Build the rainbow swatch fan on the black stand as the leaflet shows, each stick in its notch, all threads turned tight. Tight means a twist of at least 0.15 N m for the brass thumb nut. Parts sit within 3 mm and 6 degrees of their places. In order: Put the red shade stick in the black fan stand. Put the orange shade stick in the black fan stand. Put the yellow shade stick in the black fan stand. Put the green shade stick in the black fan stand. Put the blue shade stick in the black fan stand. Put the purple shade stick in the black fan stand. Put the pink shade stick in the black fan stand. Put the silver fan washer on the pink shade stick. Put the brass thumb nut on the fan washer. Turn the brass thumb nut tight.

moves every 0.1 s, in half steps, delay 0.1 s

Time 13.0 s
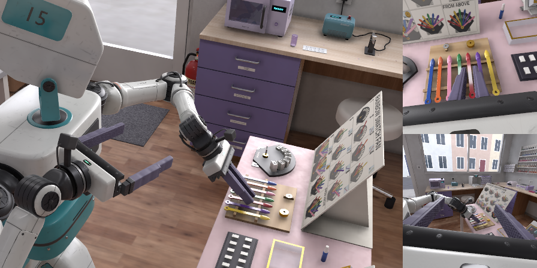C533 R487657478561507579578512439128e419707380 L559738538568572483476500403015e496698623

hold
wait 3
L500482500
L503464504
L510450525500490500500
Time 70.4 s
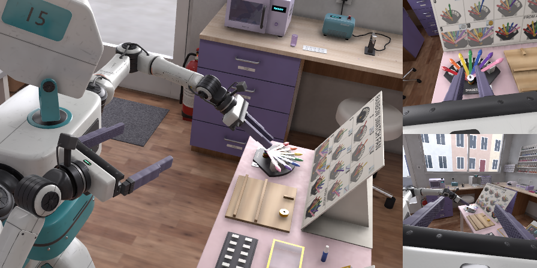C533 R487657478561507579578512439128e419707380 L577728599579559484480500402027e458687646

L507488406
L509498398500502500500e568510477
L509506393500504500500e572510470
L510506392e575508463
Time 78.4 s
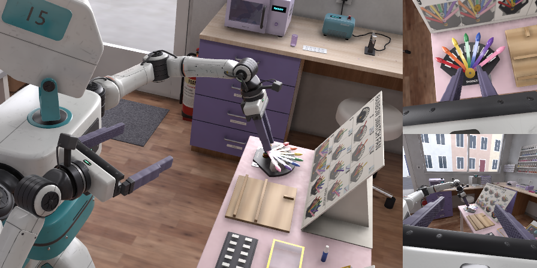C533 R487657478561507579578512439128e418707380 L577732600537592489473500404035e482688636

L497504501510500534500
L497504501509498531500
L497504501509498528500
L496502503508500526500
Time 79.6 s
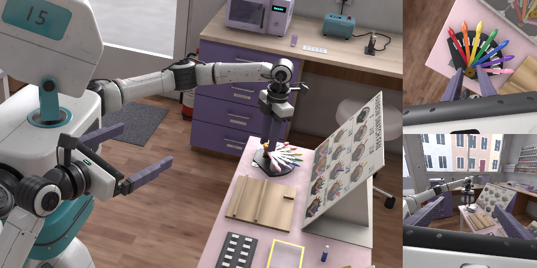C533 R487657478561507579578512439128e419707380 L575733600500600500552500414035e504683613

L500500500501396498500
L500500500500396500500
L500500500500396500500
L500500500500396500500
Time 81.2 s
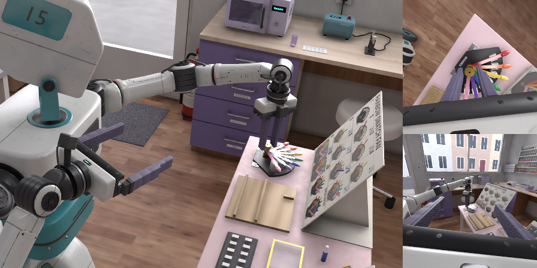C533 R487657478561507579578512439128e419707380 L575733600500600500587500550029e504684613

L502500501500504500500
L500502500500516500500
L501504498500534500500
L501504498500564500500
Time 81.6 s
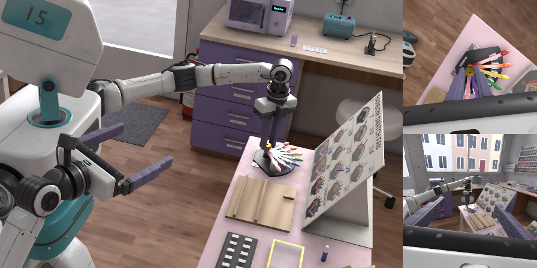C533 R487657478561507579578512439128e419707380 L575733600500600500589500546025e504685614

L501504498500590500500e496496503
L501504498500602500500
L500504500500604500500
L500504500500606500500
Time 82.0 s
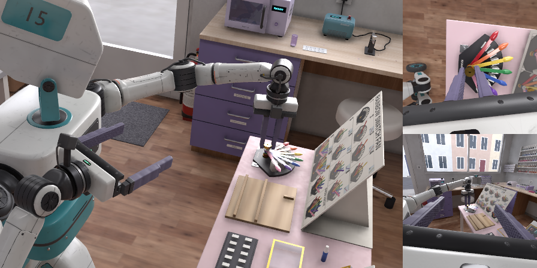C533 R487657478561507579578512439128e419707380 L575733600500600500599500488025e504684614

L501504498500606500500
L501504498499604502500
L501504498499604502500
L501504498500606500500
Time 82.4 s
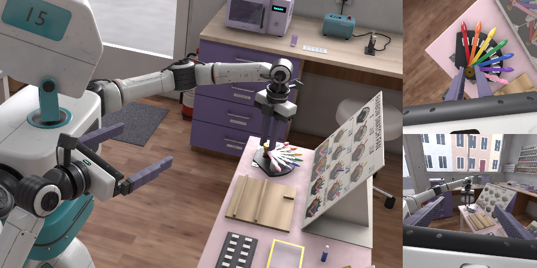C533 R487657478561507579578512439128e419707380 L575733600500600500562500422025e503684614

L498504499500606500500
L500504500500604500500
L501504498500604500500
L501504498500606500500
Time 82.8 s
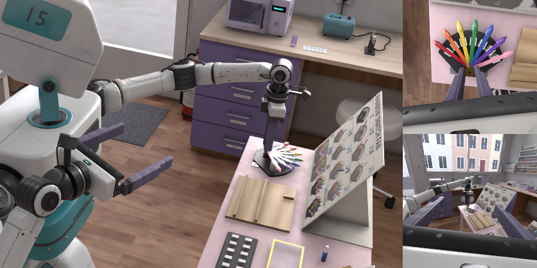C533 R487657478561507579578512439128e419707380 L575733600500600500490500401025e503683614

L501504498500606500500
L501504498500606500500
L500504500502604501500
L500502500502604501500
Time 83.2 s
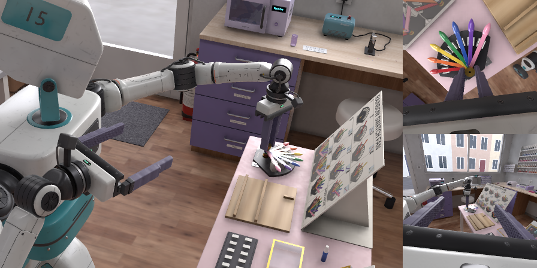C533 R487657478561507579578512439128e419707380 L575733600500600500422500437025e503683614

L501502498500606500500
L501502498500606500500
L501502498500604500500
L500502500500604500500
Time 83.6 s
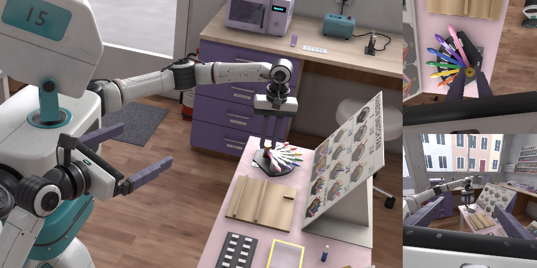C533 R487657478561507579578512439128e419707380 L575733600500600500400500510025e503683614

L500502500500604500500
L500502500500604500500
L501502498500604500500e503492499
L501502498502604501500
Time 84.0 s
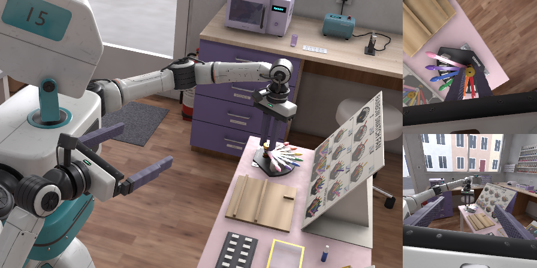C533 R487657478561507579578512439128e419707380 L575733600500600500436500577025e503683614

L501502498502596501500
L500502500500560500500
L500502500500522500500
hold
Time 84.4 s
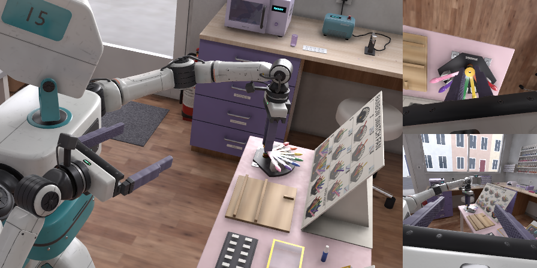C533 R487657478561507579578512439128e419707380 L575733600500600500495500600025e503682615

hold
L501502498500500500510
L501502498500500500508
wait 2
L500502500
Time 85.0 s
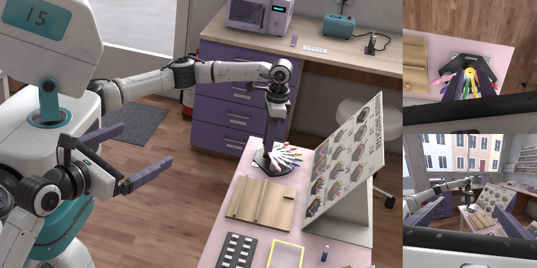C533 R487657478561507579578512439128e419707380 L575734600500600500497500600032e503682614

hold
L499500502500492500500
L500500500500456500500
L500500500500418500500
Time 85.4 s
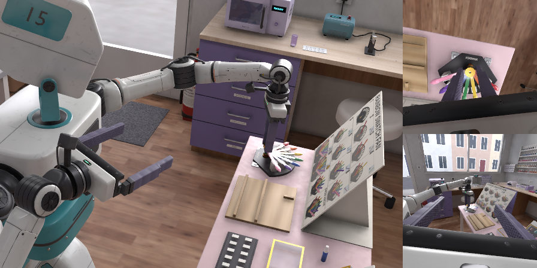C533 R487657478561507579578512439128e419707380 L575734600500600500490500600033e503682615

L500500500500400500500
L500500500500396500500
L500500500500394500500
L500500500500394500500
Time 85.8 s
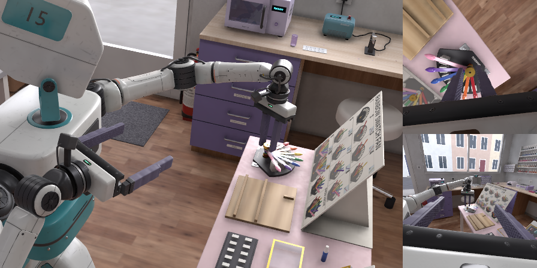C533 R487657478561507579578512439128e419707380 L575734600500600500426500567033e503682614

L500500500500396500500
L500500500500396500500
L500500500500396500500
L500500500498396499500
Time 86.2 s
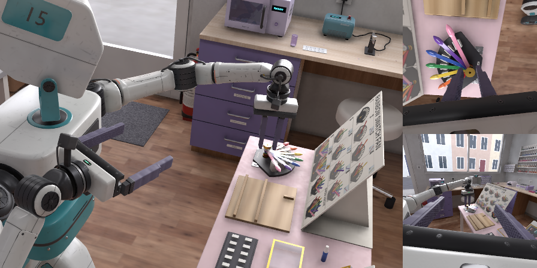C533 R487657478561507579578512439128e419707380 L575734600500600500400500495033e503683614

L500500500498394499500
L500500500500394500500
L500500500500396500500
L500500500500396500500
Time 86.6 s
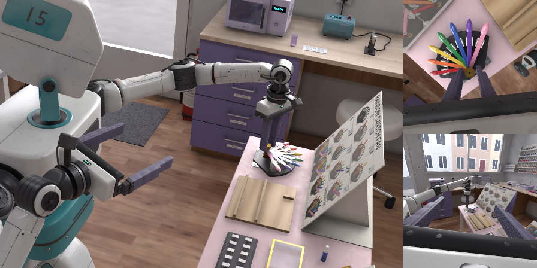C533 R487657478561507579578512439128e419707380 L575734600500600500433500425033e503683614

L500500500500396500500
L500500500500396500500e499494502
L500500500502394501500
L500500500500394500500
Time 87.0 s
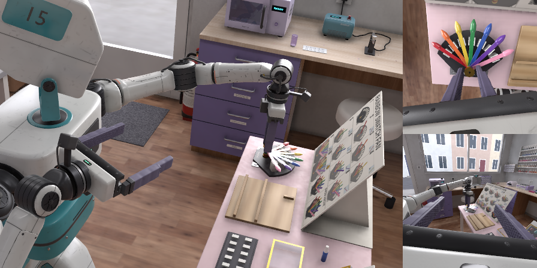C533 R487657478561507579578512439128e419707380 L575734600500600500505500400033e503683614

L500500500501396498500
L499500502501396498500
L500500500500396500500
L501500498500396500500
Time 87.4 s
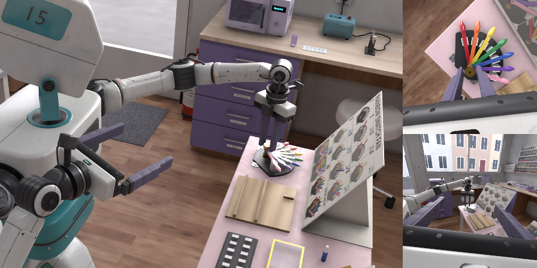C533 R487657478561507579578512439128e419707380 L575734600500600500575500433033e503683614

L501500498500396500500
L500500500500396500500
L500500500500394500500
L500500500500394500500
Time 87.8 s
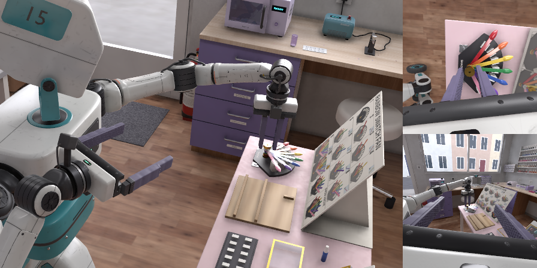C533 R487657478561507579578512439128e419707380 L575734600500600500600500505033e503684614

L500500500500396500500
L500500500500404500500
L500500500500438500500
hold
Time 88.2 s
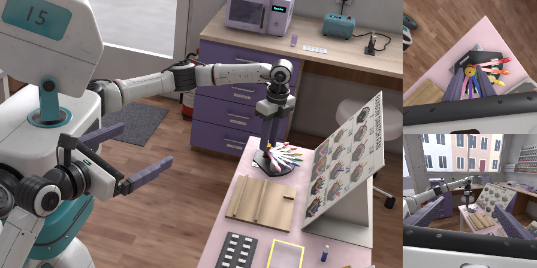C533 R487657478561507579578512439128e419707380 L575734600500600500571500570033e504684614

hold
hold
L500500500500500500467
hold
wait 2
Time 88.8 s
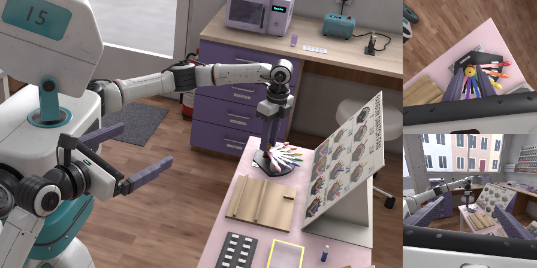C533 R487657478561507579578512439128e419707380 L575734600500600500568500573033e504685614

hold
L498500499
L498500499500524500500
L498500499500566500500
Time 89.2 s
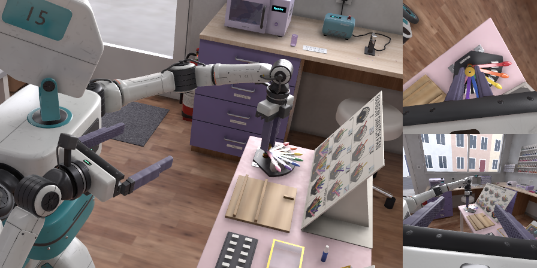C533 R487657478561507579578512439128e419707380 L575734600500600500570500572025e504685614

L498500499500596500500
L498500499499604502500
L500500500499606502500
L500500500500606500500
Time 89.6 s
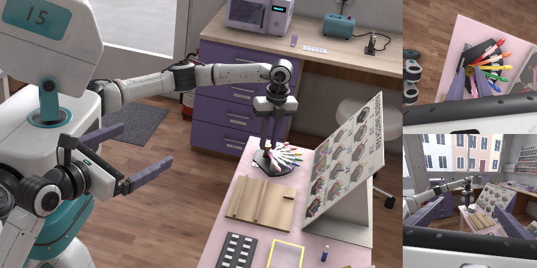C533 R487657478561507579578512439128e419707380 L575734600500600500599500511025e503684614

L500500500500604500500
L500500500500604500500
L500500500500604500500
L500500500500606500500
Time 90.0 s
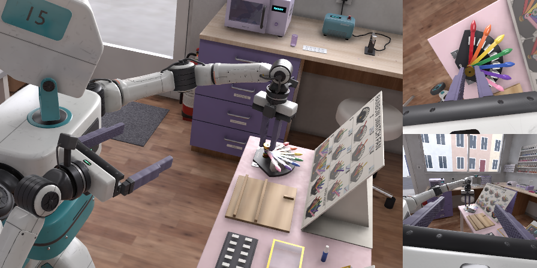C533 R487657478561507579578512439128e419707380 L575734600500600500578500438025e503684614

L500500500500606500500
L500500500500604500500
L501500498500604500500
L501500498502606501500
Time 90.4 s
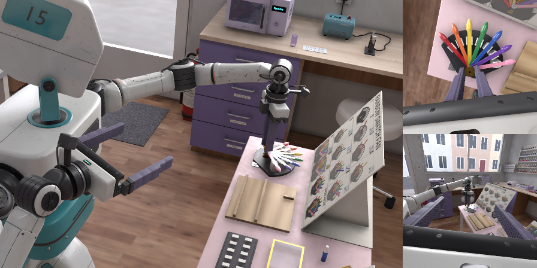C533 R487657478561507579578512439128e419707380 L575734600500600500511500401025e503684614

L501500498502606501500
L501500498500604500500
L501500498500604500500
L501500498500606500500
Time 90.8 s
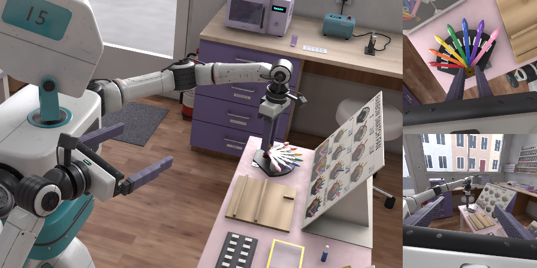C533 R487657478561507579578512439128e419707380 L575734601500600500438500422025e503684614

L501500498500606500500
L501500498500604500500e500494500
L501500498500604500500
L499500497500606500500
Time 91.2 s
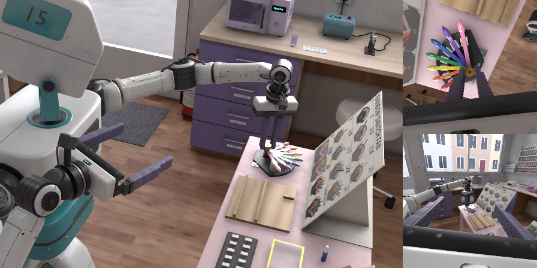C533 R487657478561507579578512439128e419707380 L575734601500600500401500489025e503683614

L499500497500606500500
L499500497500606500500
L499500497500604500500
L499500497500604500500
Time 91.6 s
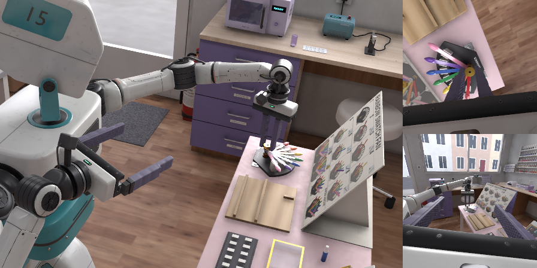C533 R487657478561507579578512439128e419707380 L575734601500600500422500563025e503683614

L499500497500606500500
L499500497500606500500
L499500497502582501500
L498500499502540501500
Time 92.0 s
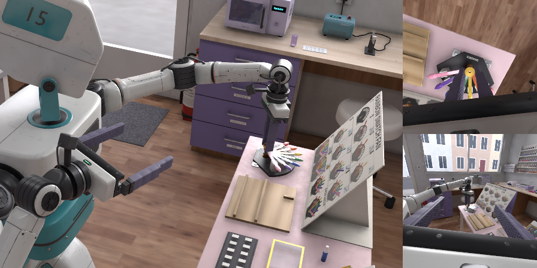C533 R487657478561507579578512439128e419707380 L575734600501600500487500599025e503683614

hold
hold
L498498499500500500510
L498498499500500500508
hold
